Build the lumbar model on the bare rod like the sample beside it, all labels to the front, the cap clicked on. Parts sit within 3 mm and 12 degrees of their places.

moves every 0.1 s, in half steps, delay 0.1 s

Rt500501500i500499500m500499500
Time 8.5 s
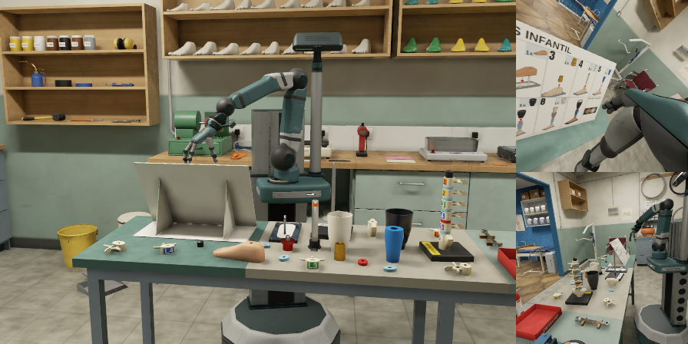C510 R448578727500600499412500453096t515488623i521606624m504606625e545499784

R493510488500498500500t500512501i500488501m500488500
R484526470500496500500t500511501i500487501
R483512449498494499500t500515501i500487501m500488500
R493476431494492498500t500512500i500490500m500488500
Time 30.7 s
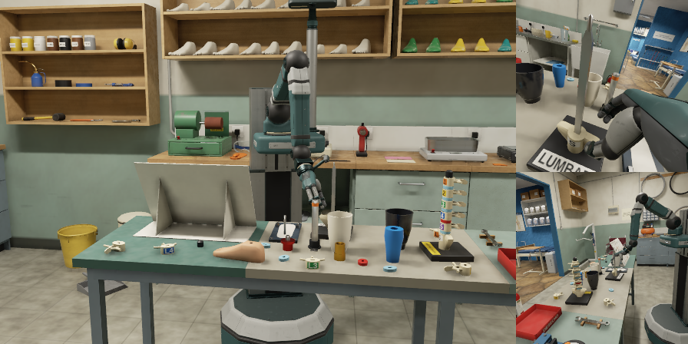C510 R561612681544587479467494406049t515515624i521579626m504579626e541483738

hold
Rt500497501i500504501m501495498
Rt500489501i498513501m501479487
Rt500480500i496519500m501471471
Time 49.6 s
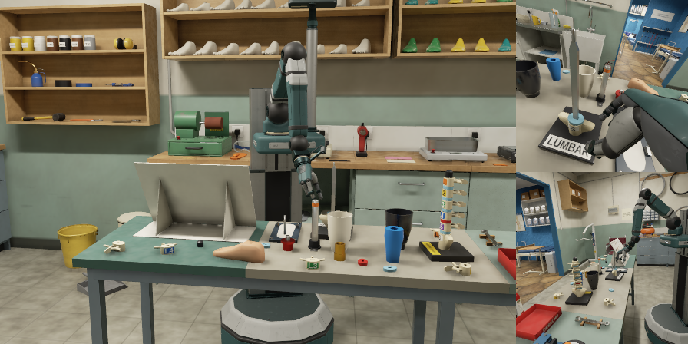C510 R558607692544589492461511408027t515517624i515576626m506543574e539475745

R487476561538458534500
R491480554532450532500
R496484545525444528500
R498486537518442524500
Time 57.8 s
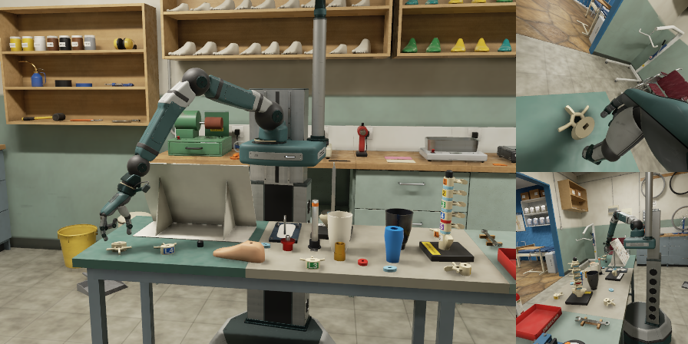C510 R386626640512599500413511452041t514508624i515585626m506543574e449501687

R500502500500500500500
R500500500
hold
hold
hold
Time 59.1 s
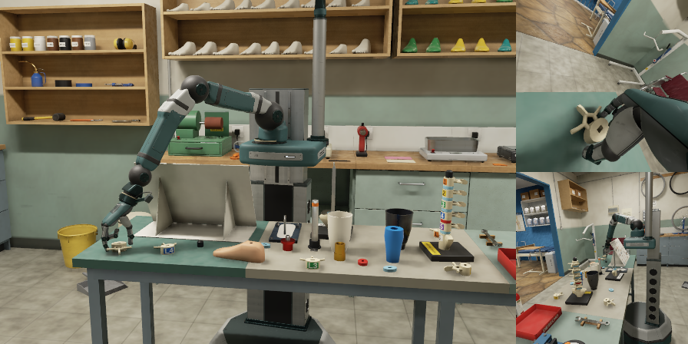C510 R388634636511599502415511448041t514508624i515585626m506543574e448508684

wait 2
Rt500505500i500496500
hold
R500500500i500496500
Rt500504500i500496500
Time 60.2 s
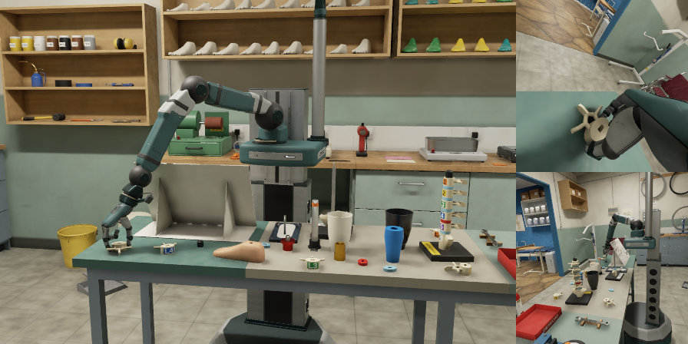C510 R388634636511599502415510448029t514516624i515576626m506543574e448508684

Rt500503499i501496499
R500496500t500505499i501495499m500500497
R500476500t500507499i501494499
R506454500m500500497
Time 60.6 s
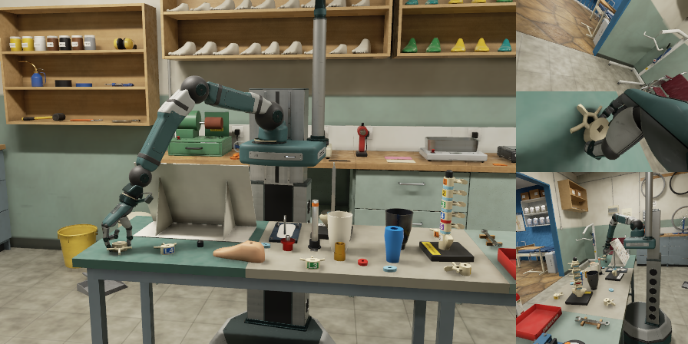C510 R388633636511599502415510448027t515516624i515574625m506543573e448508684

R541444495500496500500m500500497
R578444489500490500500m500500497
R602450485500486500500m500500497
R613458484500484500500
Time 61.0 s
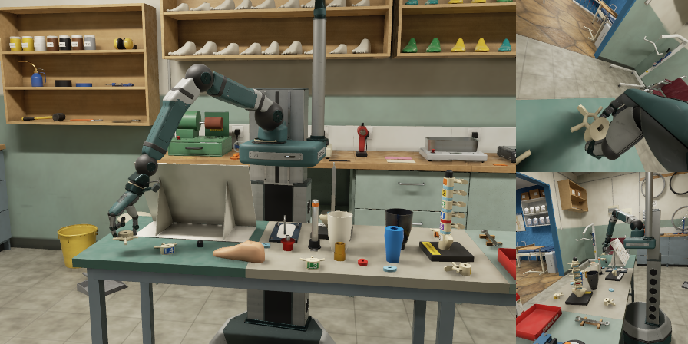C510 R397623635511599502417510445026t515517624i515574625m506543569e454496684

R617462484501482498500m500501498
R620462482501480498500
R620462482501480498500
R620462482501480498500
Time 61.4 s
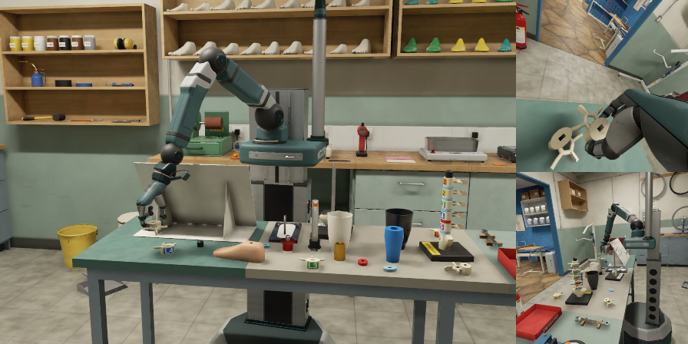C510 R421614632510599503425510435027t515517624i515574625m506544567e466482683

R620460482501478498500
R622462481501476498500
R622462481500474500500
R622460481500474500500
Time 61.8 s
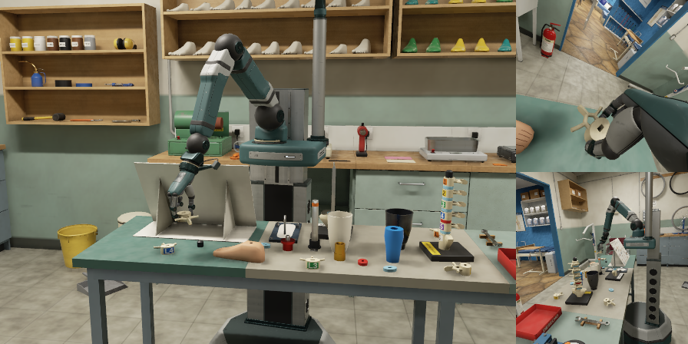C510 R446605629510599505437510423027t515517624i515574625m506544567e480472683

R622460481501474498500
R624462481501472498500
R624462479501470498500
R624462481501470498500
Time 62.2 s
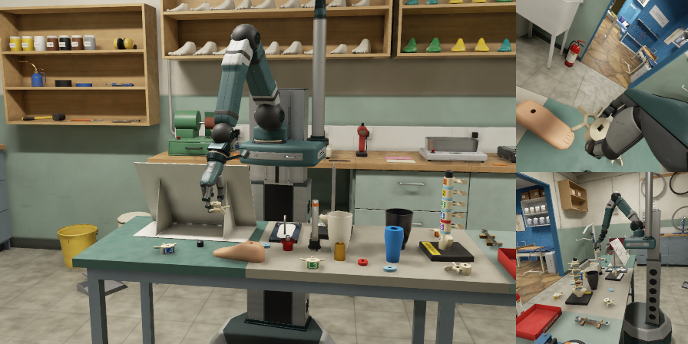C510 R472597626508599507453510412027t515517624i515574625m506544566e494464686

R627462486501470498500
R627462491501470498500
R628464495501470498500
R629464501501468498500
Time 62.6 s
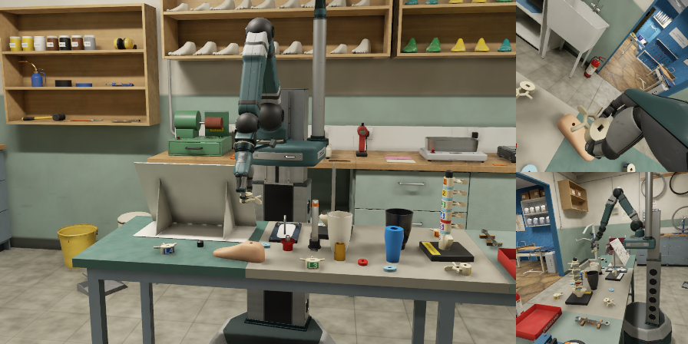C510 R497588623507599509474510404027t515517624i515574625m506544566e507458692

R629466508500468500500
R630468512501468498500
R629468514501468498500
R629468516501466498500
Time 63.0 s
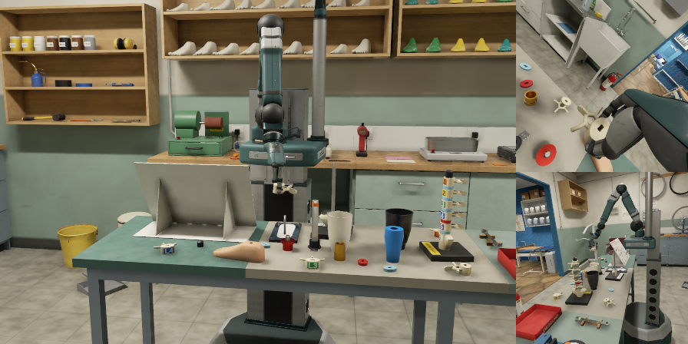C510 R523581625504599510498510401027t515517624i515574625m506544566e516454700

R630466517501466498500
R630466517501468498500
R630468517501468498500
R630468518501468498500
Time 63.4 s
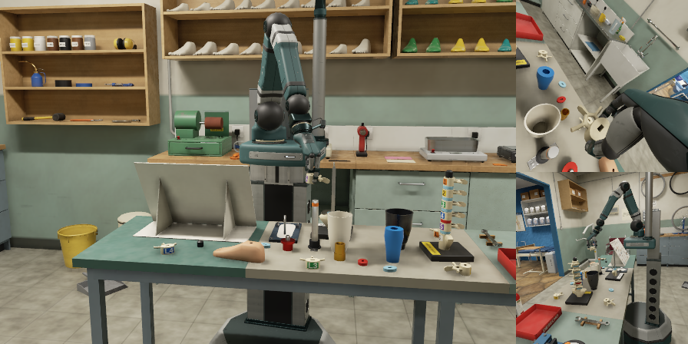C510 R549574628502599511522511403027t515517624i515574625m506544566e522453706

R630468518501470498500
R630466518501472498500
R629468520501472498500
R629468520501474498500
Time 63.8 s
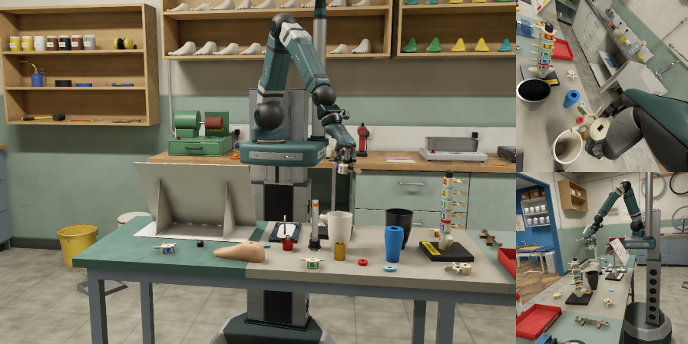C510 R578566632499599512545511412027t515517624i515574625m506544566e529453707

R627466520501474498500
R626468519501476498500
R609472519501480498500
R587478515501486498500
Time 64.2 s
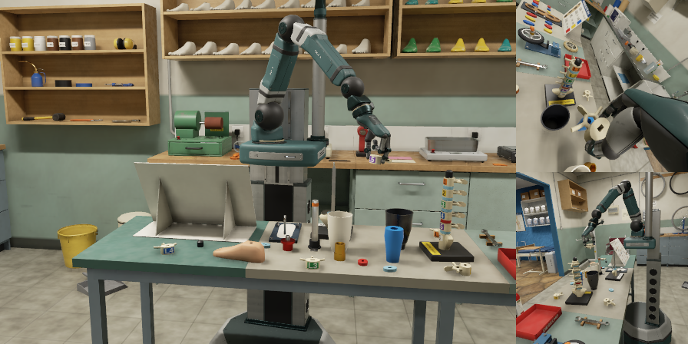C510 R604560636496599511561511421027t515517624i515574625m506544566e537456706

R551488510499492498500
R519496505
hold
hold
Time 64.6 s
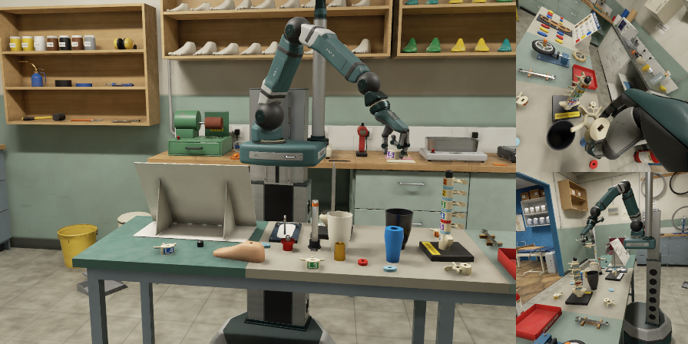C510 R612558637497599511565510425027t515517624i515574625m506544566e540456705

hold
hold
B499500498
B498500490
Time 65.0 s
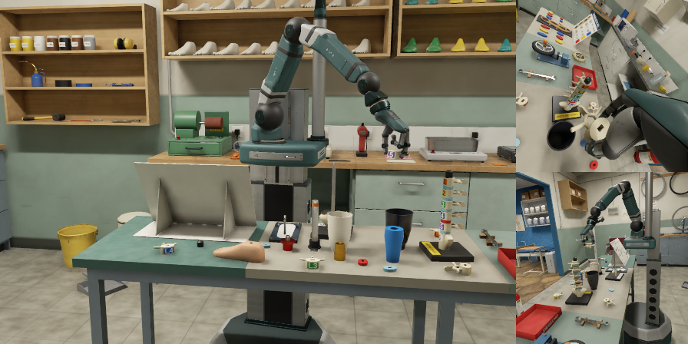C510 R613558638497599511565510424027t515517624i515574625m506544566e540456705

B496500479
B493500467
R498498499 B490500457
R498498499 B488501448
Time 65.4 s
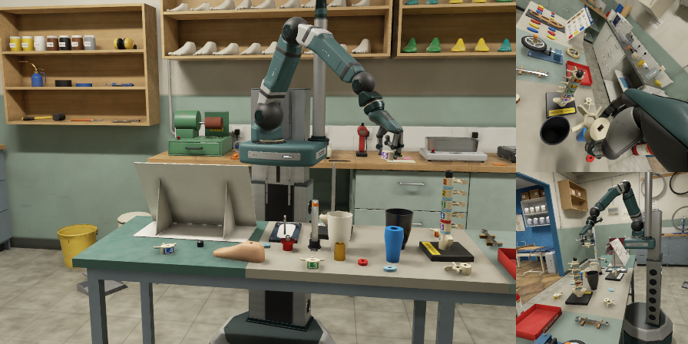C510 R605558633498599511559510420027t515517624i515574625m506544566e538456706

B487501440
R498500499 B486501434
B484501430
B483501425
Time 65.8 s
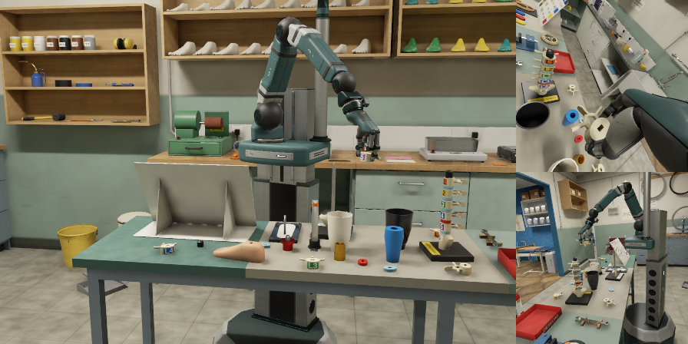C510 R585558624500599511543510410027t515517624i515574625m506544566e533456708

B482501422
R498500499 B482501421
B483501422
B483501424
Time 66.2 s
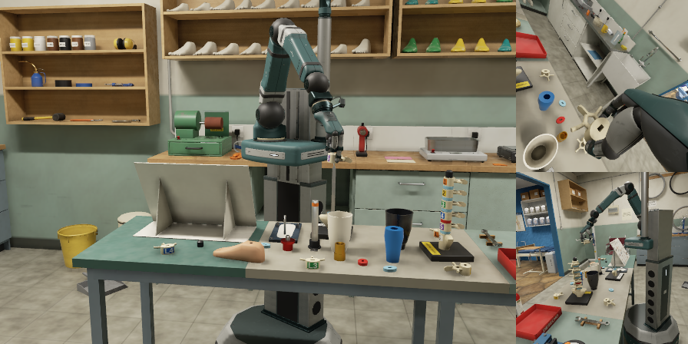C510 R554557619503599511518510402027t515517624i515574625m506544566e525456714

B484501428
B485501433
B487501440
R500500500 B488501449
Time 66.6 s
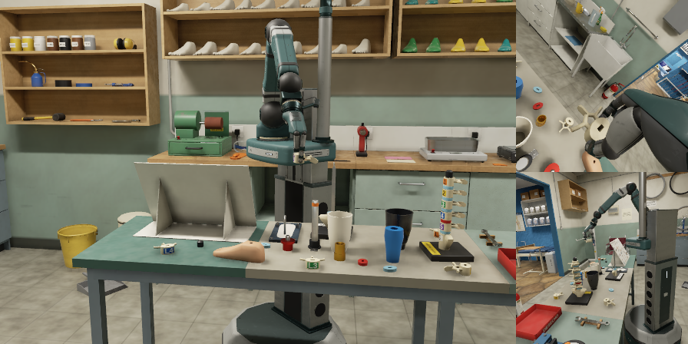C510 R530558621505599510497510401027t515517624i515574625m506544566e521456720

B490501458
B493501468
R500498500 B495500478
B498500489
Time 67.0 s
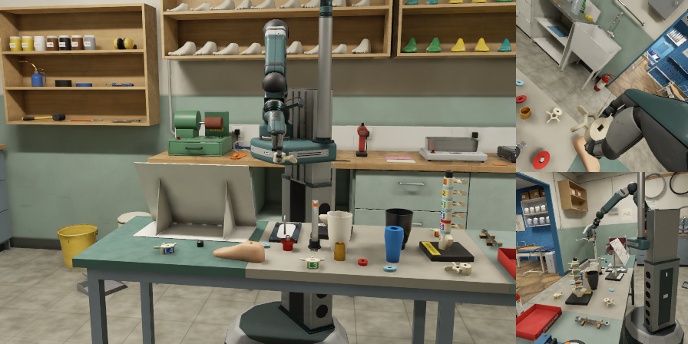C510 R519557623506599509487510401027t515517624i515574625m506544566e520456722

R502500501 B497500496
B492500495
R502500501 B484501489
B475501483
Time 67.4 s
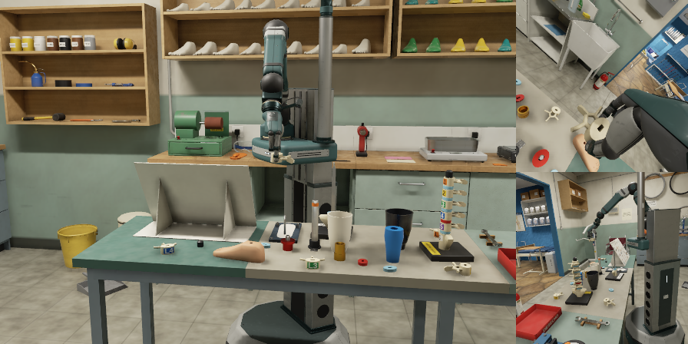C510 R518558625506599509485510402027t515517624i515574625m506544566e522456725

B467501480
B460501476
R500498500 B454502470
B448502465
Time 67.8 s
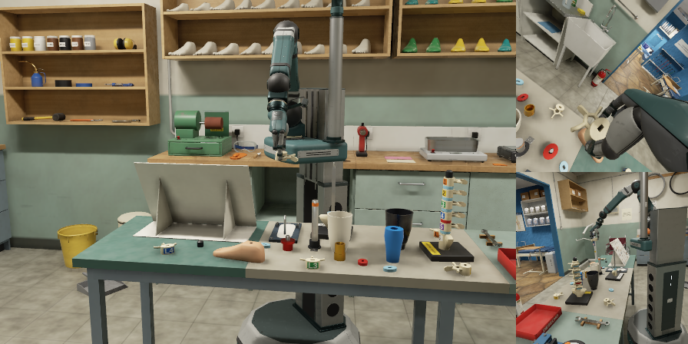C510 R522558632507599509478510403027t515517624i515574625m506544566e531456730

R499500502 B442502463
B437502460
B434503456
B432503454
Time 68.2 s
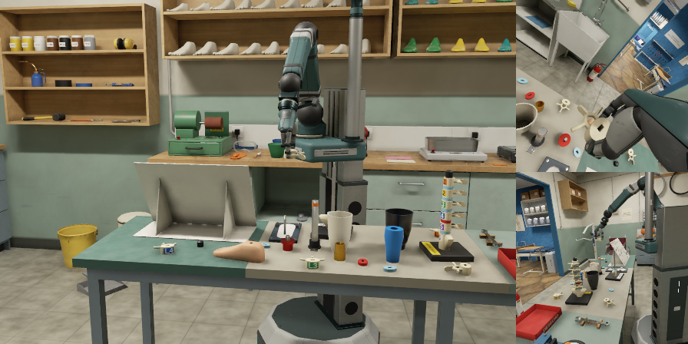C510 R532558646508599508465510407027t515517624i515574625m506544566e556456743

B431503454
B431503454
R500498500 B431503453
B432503455
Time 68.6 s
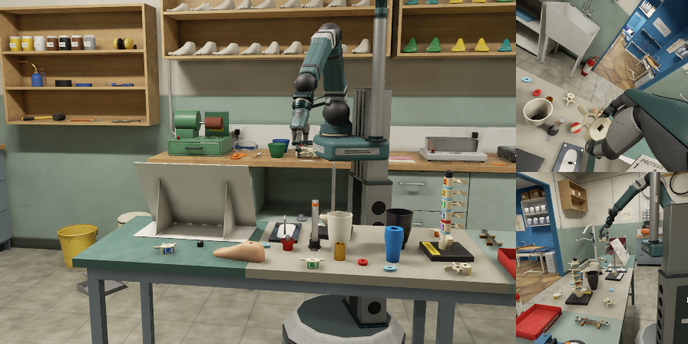C510 R542558658509599507453510412027t515517624i515574625m506544566e574456749

B434503456
B438503459
B442503462
B447502466
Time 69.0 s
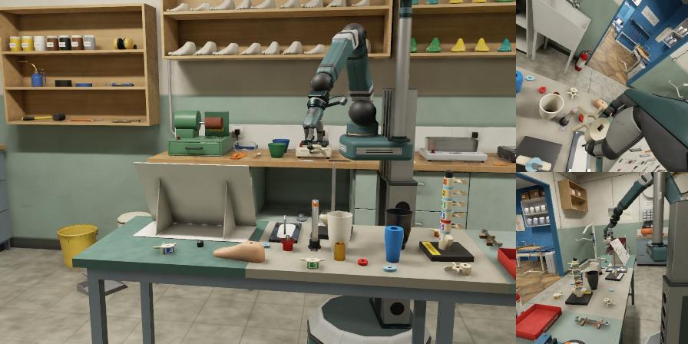C510 R555557670509599505441510420027t515517624i515574625m506544566e604456756

B453502470
B460502474
B467501479
B475501485
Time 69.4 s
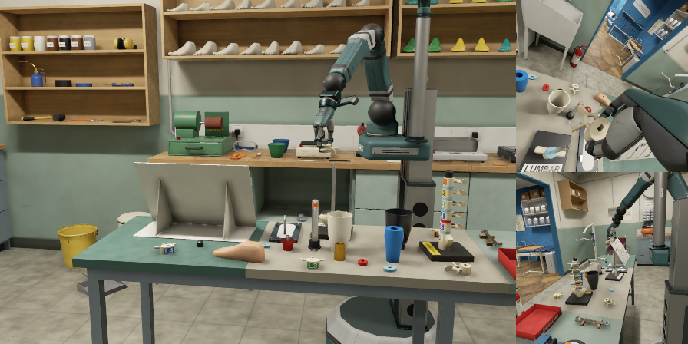C510 R564557675510599504434510425027t515517624i515574625m506544566e620456757

R501500498 B483501490
B491501495
hold
hold
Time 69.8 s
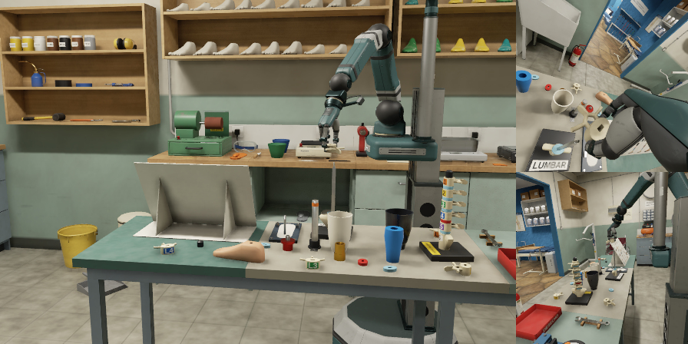C510 R567557676510599504433510426027t515517624i515574625m506544566e624456757

hold
hold
hold
hold
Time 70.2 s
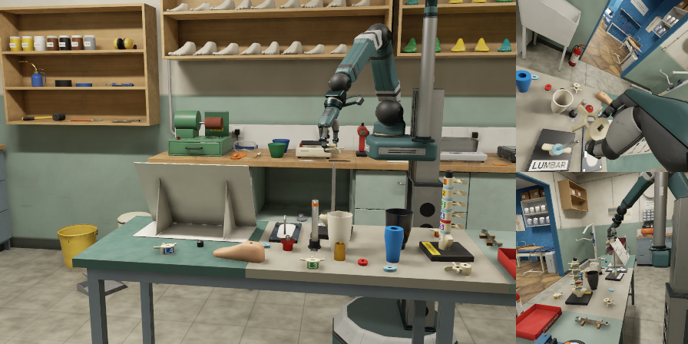C510 R566557676510599504433510426027t515517624i515574625m506544566e624456757

hold
hold
hold
R496510499 B500500500
R494522498
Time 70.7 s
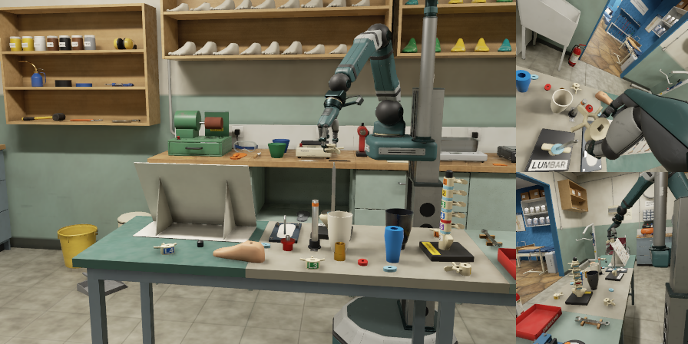C510 R566558676510599504433510427027t515517624i515574625m506544566e624457756

R493526496
R495522496
R496512499
hold
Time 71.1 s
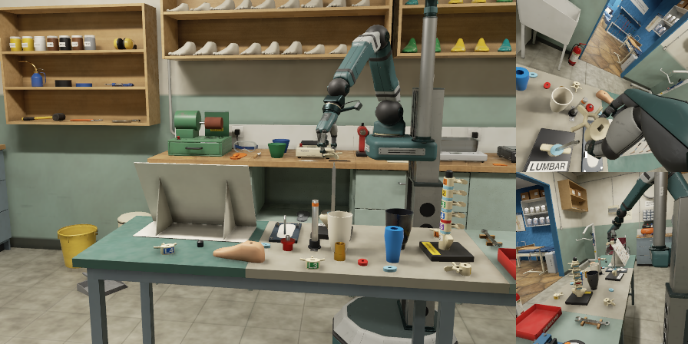C510 R565563675510599504433510427027t515517624i515574625m506544566e622458754

hold
hold
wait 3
R518502509491514495500
R532504518483524493500
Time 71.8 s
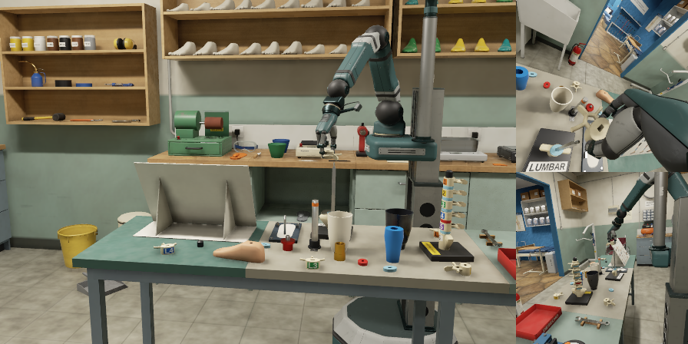C510 R565563675510599504433510427027t515517624i515574625m506544566e622458754

R530512517483520493500
R520518510488512497500
R509524505494506498500
R503522503499504498500
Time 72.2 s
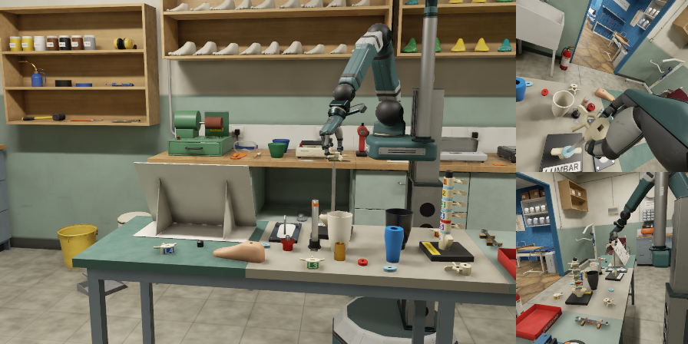C510 R571565678514599492423505436027t515517624i515574625m506544566e625456757

R499518502495510495500
R499514502490520493500
R498508506480532488500
R498502508473540486500
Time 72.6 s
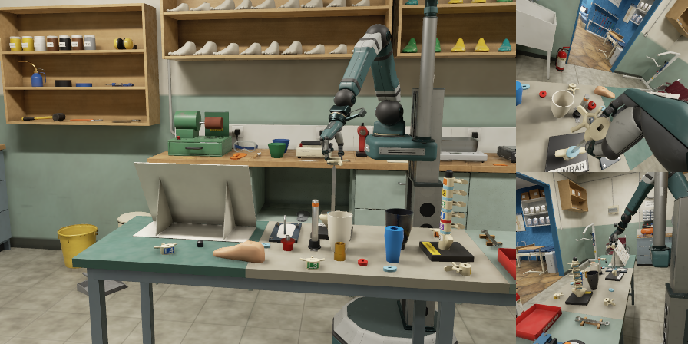C510 R571569678516598486418505443027t515517624i515574625m506544566e624457756

R500502508467542484500
R500502508465542486500
R500504508462538487500
R502504509457536490500
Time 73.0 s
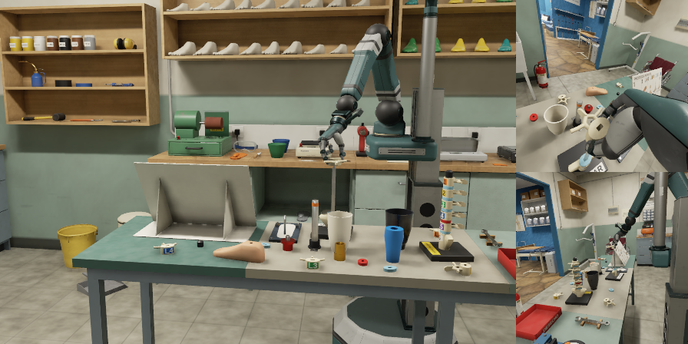C510 R571570679518587454404505472026t515517624i515573625m506544566e624456757

R502506509454532493500
R502508509452528494500
R502508507452524494500
R503506505459518497500t499505500i500495499
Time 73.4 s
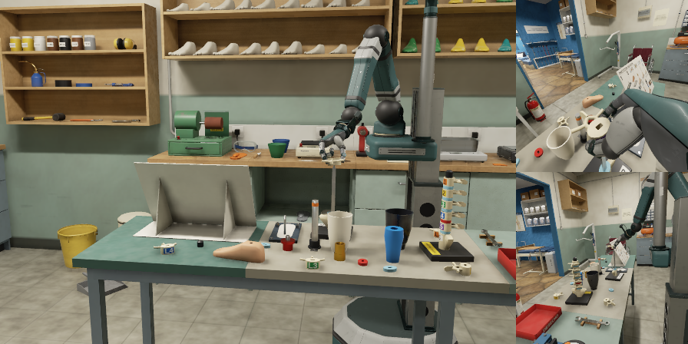C510 R571570679509568427400505492025t515518624i515573625m506544566e621458755

R500502500494502500500
R499498498529488502500
R499502498532486503500
R499516498520490502500
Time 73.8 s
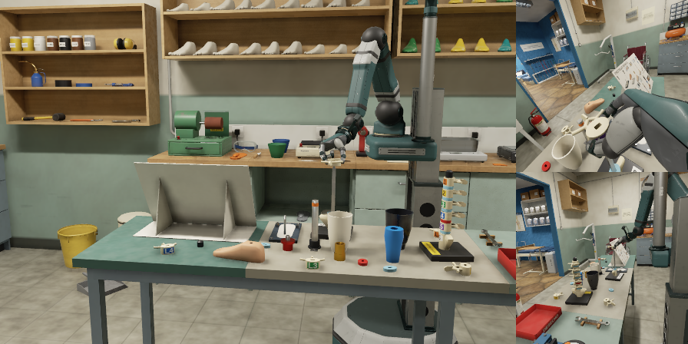C510 R571571679508563423400505494025t514518624i515572625m506544566e620459753

R498536499
R500550500
R499576502502500501500
R498598501t501505500i500495500
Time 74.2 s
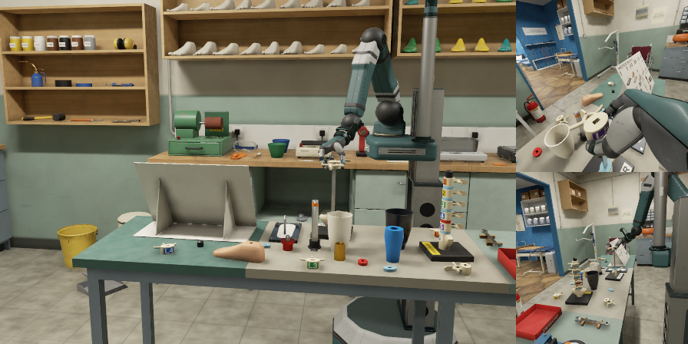C510 R571578679511570429401505490023t514519624i515570625m506544566e617462750

R498606499500500500500t501504500
R500606500t501502500
R501594502t501503500i500497500m500500501
R501580502
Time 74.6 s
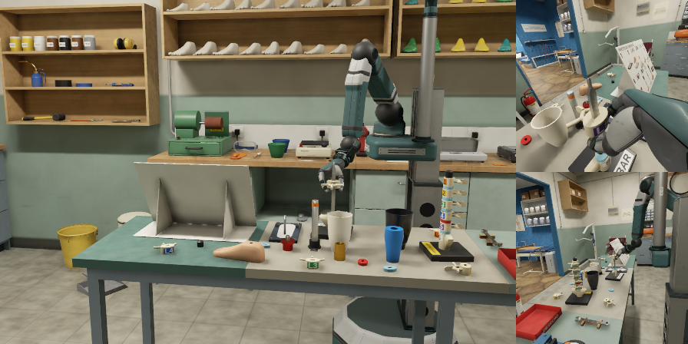C510 R571600679511570430401505490016t514524624i515566625m506544566e606478735

R499556502t501503500i500497500
R499534502i500496500
R499516504t500503499m500500501
Ri500496499
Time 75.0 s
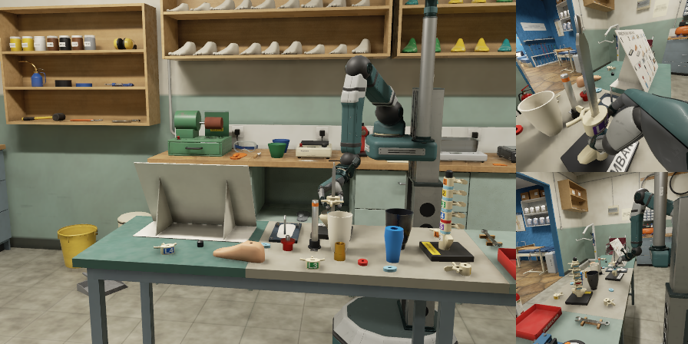C510 R571613679511570430401505490013t515526624i515565625m507544567e600490729

Rt500503499i500497499
R500498500t500502500
Ri500498500
Rt500501500i500498500
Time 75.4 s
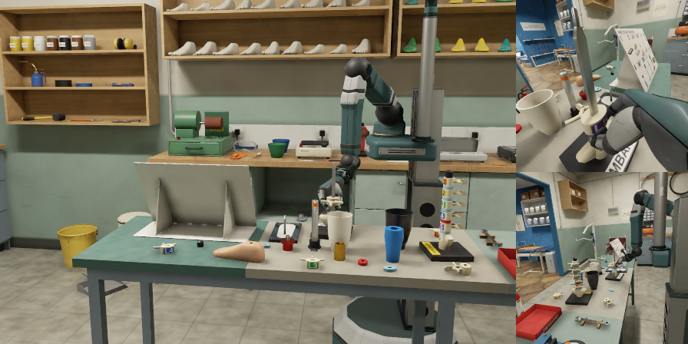C510 R571614679511570430401505490008t515529623i515562625m507544568e600490729

hold
R500502500t500497500i500502500m500500501
R500506500t500489501i500512501m500499503
R500508500t500481501i500520501m500500505
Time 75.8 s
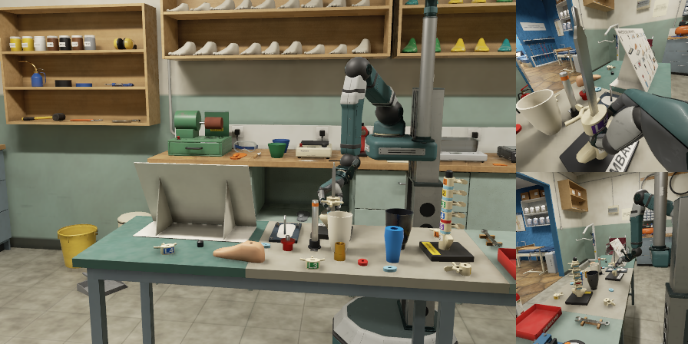C510 R571614679511570430401505490009t515529623i515563625m507544568e600490729

R499506502t500482501i500520500m500500505
R499504502
hold
R500502500
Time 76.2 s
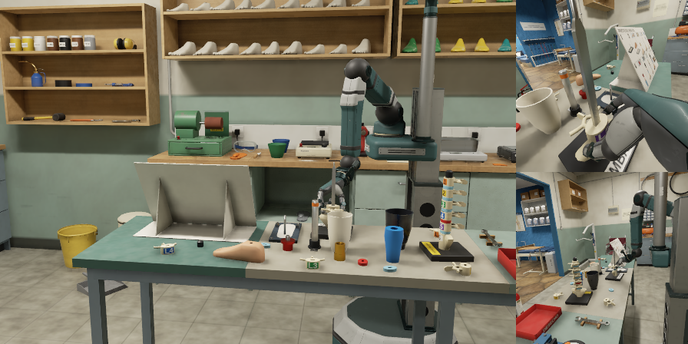C510 R571615679511570430401505490038t515510625i515584625m507544574e599492728

R500502500
R500502500
R500502500
hold
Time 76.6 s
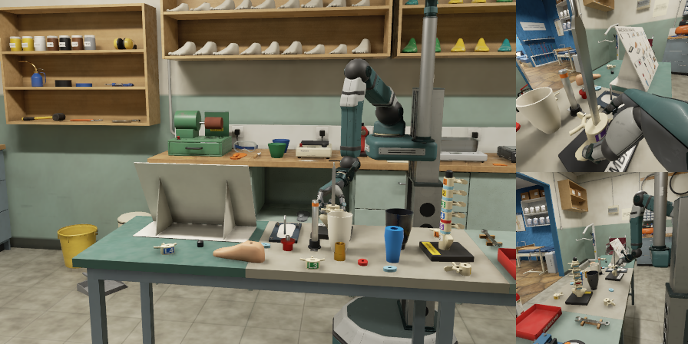C510 R571616679511570430401505490040t515509625i515585625m507544574e599492728

hold
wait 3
R502480501
R501460504
R500452523500504500500
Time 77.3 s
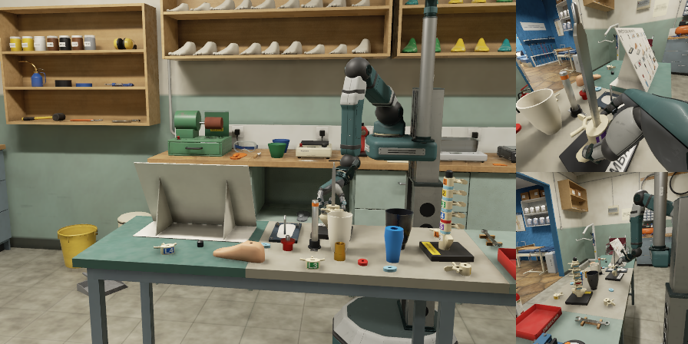C510 R571613679511570430401505490040t515509625i515585625m507544574e600491728

R493452540500508500500
R468456547500512500500
R438462541504514501500
R419462506512508501500
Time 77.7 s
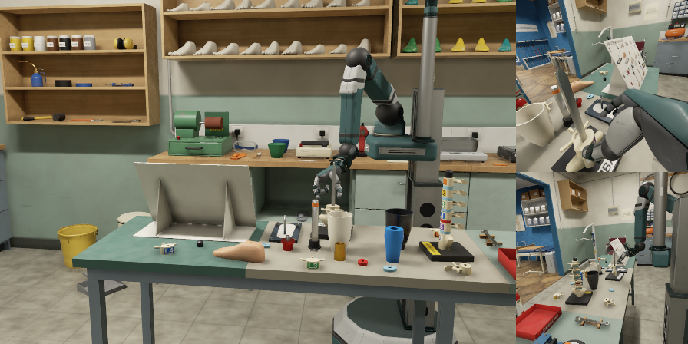C510 R566603687506571429400505497040t515509625i515585625m507544574e601481736

R414456467519496499500
R437452428527482501500
R465450403528470504500
R490454391524470505500
